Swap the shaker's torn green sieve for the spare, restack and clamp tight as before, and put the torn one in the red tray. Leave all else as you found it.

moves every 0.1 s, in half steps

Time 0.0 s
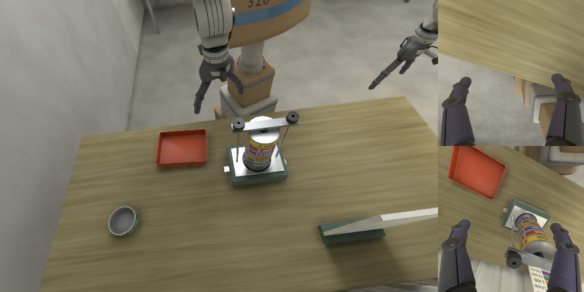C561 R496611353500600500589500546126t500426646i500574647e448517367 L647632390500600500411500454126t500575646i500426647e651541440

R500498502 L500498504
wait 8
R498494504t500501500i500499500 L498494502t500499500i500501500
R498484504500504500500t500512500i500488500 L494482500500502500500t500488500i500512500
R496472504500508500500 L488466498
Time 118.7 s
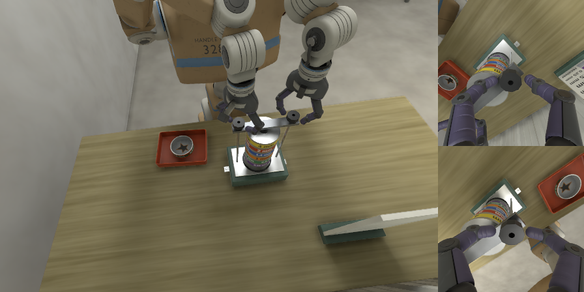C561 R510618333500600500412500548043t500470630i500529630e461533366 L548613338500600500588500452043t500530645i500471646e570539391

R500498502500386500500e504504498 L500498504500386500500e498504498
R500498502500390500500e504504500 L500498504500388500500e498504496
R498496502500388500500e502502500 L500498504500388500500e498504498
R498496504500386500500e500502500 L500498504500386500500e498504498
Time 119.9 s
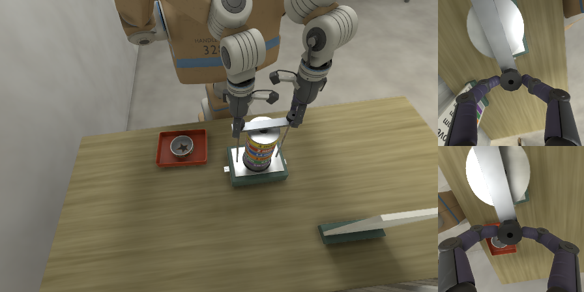C561 R510618333500600500481500402029t500475629i500521630e462531369 L548613338500600500518500598031t500524646i500476647e570540391

R500498504500508500500t500511495i500483491 L500498504500510500500t500491497i500514495
R500496504500546500500t500512495i500482491 L500498504500548500500t500485494i500524491
R500496504500590500500 L500498504500590500500t500482493i500528489
R500496504500608500500 L500498504500608500500
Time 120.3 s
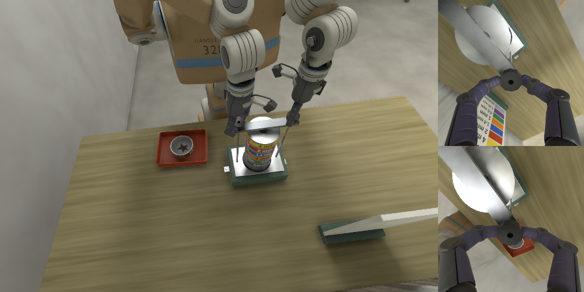C561 R510618333500600500440500420027t500477629i500521630e461532367 L548613338500600500560500580027t500522645i500478646e569538392

R500496504500612500500 L500498506500612500500t500481493i500527489
R500498502500612500500 L500498506500612500500
R500498502498612500500 L500498506500612502500t500482493
R502498502498610500500 L500498504500610502500
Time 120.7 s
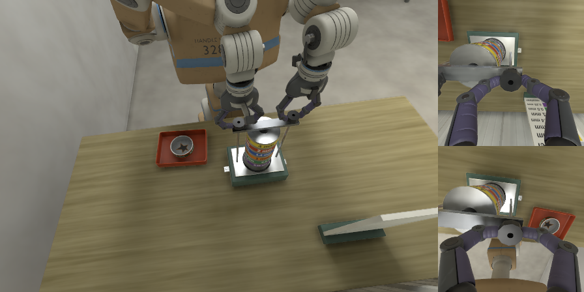C561 R509618333500600500400500492027t500477629i500521630e460536363 L548614338500600500600500508027t500522645i500478646e569535395

R502498502500612500500 L500498506500612500500e496500498
R502496502500614500500 L500498506500612500500e498506494
R502498502500612502500 L500498506500610500500e498504494
R502498502500614502500t500509496i500482492e510508496 L500498506500614500500e498504496
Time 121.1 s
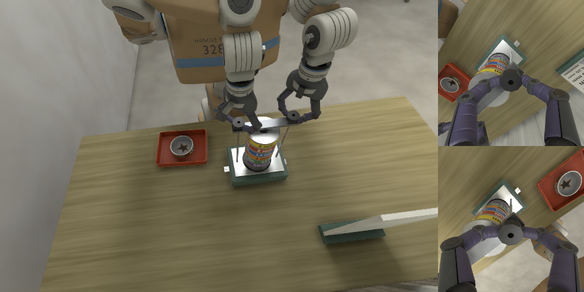C561 R509618333500600500429500570027t500478629i500521630e460540359 L548614338500600500572500430027t500522645i500478646e568534395

R502498502500612500500e506500502 L500498506500612500500e498504496
R502498502500610500500e506502502 L502498506500612500500e498504496
R502498500500612500500e506506500 L502498504500614500500
R502498500500614500500i500483492e506504500 L502498504500614500500e496504498
